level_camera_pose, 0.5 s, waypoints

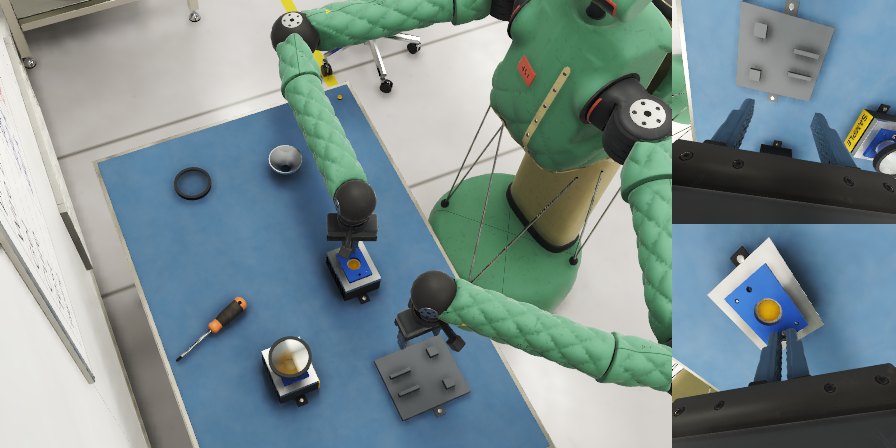R 114 1679 903, 0 100 0, -100 0 -2, 8. L 252 1595 653, 0 100 0, -91 0 -41, 67. Base. Camera 1766, 4 87 50, 100 -5 0
R529920476500600500400500498008 L563899413500600500409500459067 B500500500

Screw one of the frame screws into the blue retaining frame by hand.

R529922476500600500400500499006 L563899413500600501409500459067
